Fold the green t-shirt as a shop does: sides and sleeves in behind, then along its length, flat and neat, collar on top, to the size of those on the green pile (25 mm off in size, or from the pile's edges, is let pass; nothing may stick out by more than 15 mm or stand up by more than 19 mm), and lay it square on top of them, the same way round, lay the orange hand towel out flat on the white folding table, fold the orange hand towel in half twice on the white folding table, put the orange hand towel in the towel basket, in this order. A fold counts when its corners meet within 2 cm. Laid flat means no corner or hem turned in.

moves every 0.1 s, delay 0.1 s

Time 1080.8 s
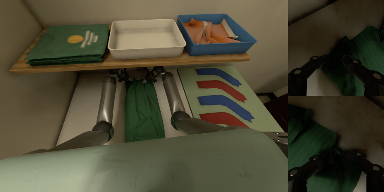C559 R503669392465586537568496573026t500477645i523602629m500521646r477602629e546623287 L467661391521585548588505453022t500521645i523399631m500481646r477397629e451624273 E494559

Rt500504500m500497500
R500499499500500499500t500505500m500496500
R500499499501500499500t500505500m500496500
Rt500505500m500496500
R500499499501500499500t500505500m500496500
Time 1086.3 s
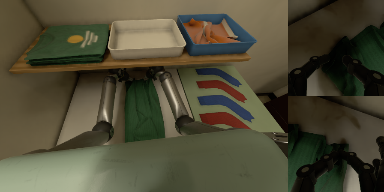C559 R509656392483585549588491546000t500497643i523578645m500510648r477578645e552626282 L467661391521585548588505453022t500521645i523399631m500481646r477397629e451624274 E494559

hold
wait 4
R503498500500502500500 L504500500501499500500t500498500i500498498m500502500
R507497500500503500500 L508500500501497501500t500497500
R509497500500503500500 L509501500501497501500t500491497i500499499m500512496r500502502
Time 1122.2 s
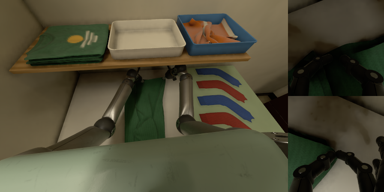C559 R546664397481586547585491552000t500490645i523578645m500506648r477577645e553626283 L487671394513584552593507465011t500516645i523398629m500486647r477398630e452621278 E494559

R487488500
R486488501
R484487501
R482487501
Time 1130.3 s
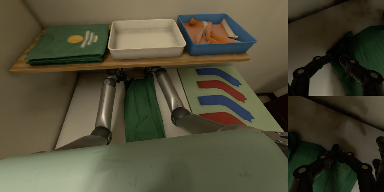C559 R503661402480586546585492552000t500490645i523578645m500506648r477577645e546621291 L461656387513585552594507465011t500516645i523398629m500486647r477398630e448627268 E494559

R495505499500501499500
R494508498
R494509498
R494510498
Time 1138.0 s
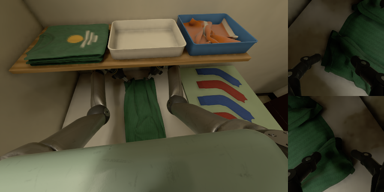C559 R509661397454587516536502593053t500464645i523597634m500535647r477603629e541610303 L464660390542586528558498418053t500536645i523398629m500465647r477398630e446611291 E494559

R501501499499489500500 L504503501498510500500
R502501499498490500500 L504503502499509500500
R501501499498491500500i500504496 L504503501499509500500
R501501499499492500500 L503502501499508500500
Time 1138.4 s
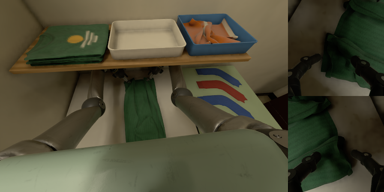C559 R510663397452587505519505598054t500464645i523600632m500535647r477603629e546601311 L466662391546587518543496410053t500536645i523398629m500465647r477398630e440603298 E494559

R501500498500495500500i500504497
L500500498
L500499497500500500500
Ri500501499 L500498498
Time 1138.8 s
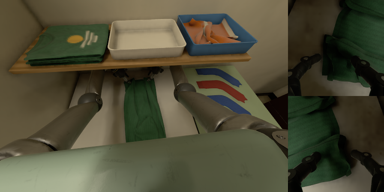C559 R510663397452588502513505599054t500464645i523602630m500535647r477603629e548600313 L466663391547587514538495408053t500536645i523398629m500465647r477398630e439601300 E494559

hold
L500500499
R500501499 L500502499
R500504498 L500504499
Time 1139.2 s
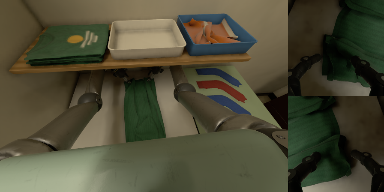C559 R510663397452587502513505599054t500464645i523602629m500535647r477603629e548600313 L466664391547587514538495408053t500536645i523398629m500465647r477398630e439600300 E494559

R500506498 L501506500
R500507498 L501507500
R500507498 L501507500
R500507498 L501507499
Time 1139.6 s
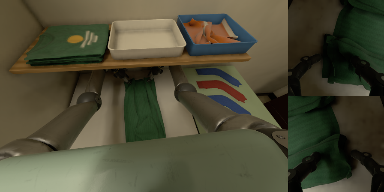C559 R510667397452587502513505599054t500464645i523602629m500535647r477603629e549600313 L467667392547587514538495408053t500536645i523398629m500465647r477398630e438599301 E494559

R500506497 L501506499
R500504498 L500504499
R500502498
hold
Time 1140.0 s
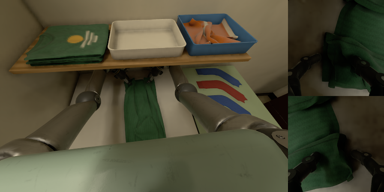C559 R510669397452587502513505599054t500464645i523602629m500535647r477603629e549600313 L467670392547587514538495408053t500536645i523398629m500465647r477398630e437599301 E494559

hold
L500499498
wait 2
R499498497
hold
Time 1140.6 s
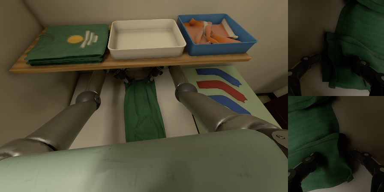C559 R510670397452587502513505599053t500464645i523602629m500535647r477603629e549600313 L467670393547587514538495408053t500536645i523398629m500465647r477398630e437599301 E494559

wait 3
R500499498 L500499498
R499500498 L501500498
R498501498 L501500498
R498501498 L502501498
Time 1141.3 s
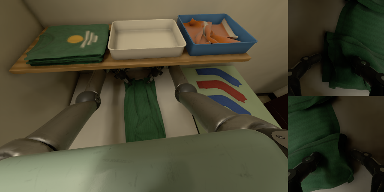C559 R509670396452587502513505599053t500464645i523602629m500535647r477603629e549600313 L467670393547587514538495408053t500536645i523398629m500465647r477398630e437599301 E494559

R499501498
R499502498 L501500498
R499502498 L501500499
R498501498 L501501499
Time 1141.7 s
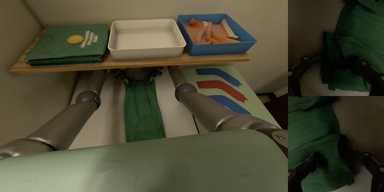C559 R509671396452587502513505599053t500464645i523602629m500535647r477603629e549600313 L468671393547587514538495408053t500536645i523398629m500465647r477398630e437598301 E494559

R498501498
R498501498 L501500498
hold
hold
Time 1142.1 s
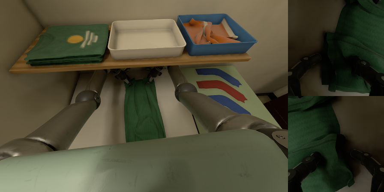C559 R508672397452588502513505599053t500463645i523602629m500534646r477603629e549600314 L468672393547587514538495408053t500536645i523398629m500465646r477398630e437598302 E494559

Lt500501500
R499501498 L501500498
L501501498
R499502497
Rm500502501
Lm500499501
Rt500500501
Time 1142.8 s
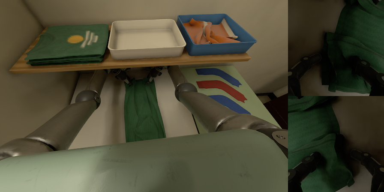C559 R508672397452587503514504599053t500463645i523602629m500534646r477603629e549599314 L468672394546587515538495408053t500537645i523398629m500466647r477398630e437598302 E494559

hold
Rm500503501 Lm500498501
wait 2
Rt500504500m500498501 L501501497t500497500m500503500
R498502496t500506499m500495500 L501501496t500495500m500505500
R498501495 L502501495
Rt500506499m500495500 L502501495t500495500m500505500
R499501495500500500500t500505500m500495500 L502501494500500500500t500495500m500505500
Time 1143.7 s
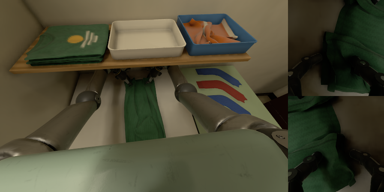C559 R508672397452587503513505599048t500466645i523602629m500532646r477603629e549600313 L468672393546587515538495408049t500534645i523398629m500468647r477398630e438599301 E494559

R500501495501500500500t500505500m500495500 L502500494501500500500t500495500m500505500
R500501495t500505500m500495500 L502501494501500501500t500495500m500505500
R499501496502500500500t500505500m500495500 L502501495502500501500t500495500m500505500
R500501496503500500500t500505500m500496500 L502501495t500495500m500505500
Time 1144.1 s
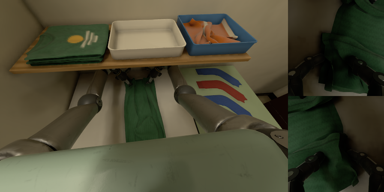C559 R508672396452587503513503599038t500471645i523602629m500526646r477603629e548603311 L469672392546587516538497408038t500529645i523398629m500473647r477398630e439603298 E494559

R500502496m500496500 L502501496502501501500t500495500m500505500
R499502496502500500500t500505500m500496500 L502502496502501501500t500495500m500505500
R499503496503500499500m500496500 L502502496502500501500t500495500m500505500
R499503496503500499500t500505500m500496500 L502502496502500501500t500495500m500505500
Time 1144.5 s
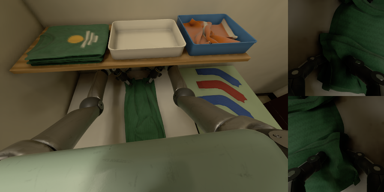C559 R508672395452587506513500599030t500474645i523602629m500522646r477603629e547606309 L469671391545587518538500407028t500524645i523398629m500478647r477398630e440606296 E494559

R499503497503500500500t500499500m500496500 L501502496502500501500t500495500m500505500
R500503497503500500500t500499500m500496500 L501502496503500501500t500496500m500505500
R500503496m500496500 L502502496503500501500t500496500m500505500
R499503496502500499500m500496500 L502502495502500501500t500496500m500505500
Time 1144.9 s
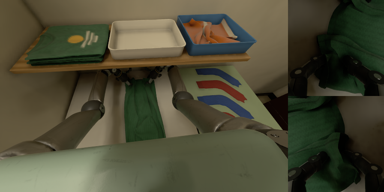C559 R507672395452587509513497599025t500475644i523602629m500518646r477603629e547608307 L469671390544587521538503407020t500520645i523398629m500483647r477398630e441608294 E494559

R500503496503500499500m500495500 L501502496502500501500t500496501m500506500
R500503495503500500500m500495500 L501502496502500501500m500506500
R500504495503500500500m500495500 L501503496502500501500t500496501m500506500
R500504496m500495500 L501503496502500501500t500495500m500507499
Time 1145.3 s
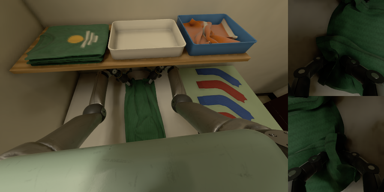C559 R507672394452587513513493599018t500477644i523602629m500513647r477603629e546611304 L470671389543587524538507408011t500516645i523398629m500488648r477398630e442612291 E494559

R500503497501500499500m500495500 Lt500495500m500508499
Rm500495500 Lt500495500m500508499
R500504498m500495500 L500502498t500495498m500512495
Rm500494500 Lt500481491i500504504m500531482r500502501
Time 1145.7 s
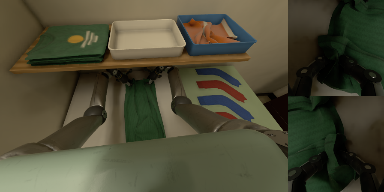C559 R507672393453587514513491599013t500478643i523602629m500508647r477603629e546612303 L470671388542587525538509408007t500513645i523398629m500489649r477398630e442613290 E494559

Rm500494500 Lt500470482i500506505m500545466r500505504
R500503497m500496499 Lt500467479i500506505m500548460r500507506
Rt500510498i500498502m500482490r500498502 Lt500469480i500506505m500547461r500506505
Rt500522492i500494505m500467476r500495504 Li500506505m500546462r500504503
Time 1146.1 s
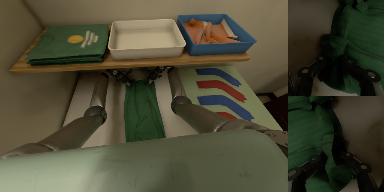C559 R507671393453587514513492599009t500477643i523602629m500504648r477603629e546612303 L470671388542587525538509408001t500511644i523403634m500492647r477405636e442613290 E494559

Rt500531485m500458462r500494505 Li500507505r500504503
Ri500494505m500461465r500494505
Ri500494505r500494505
Ri500494505r500494505 Li500504503
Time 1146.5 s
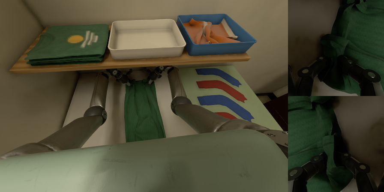C559 R507672393453587514513492599001t500481643i523597634m500499644r477597634e545612303 L470671388542587526538509408001t500510644i523410639m500492647r477410639e443613289 E494559

Ri500493505r500493505 Li500505503r500501501
R501499499501500500500 L500498498500500501500
R501494499 L500494498501500501500i500501500
R501490498502500500500i500498501r500497502 L501490499501500501500i500501500
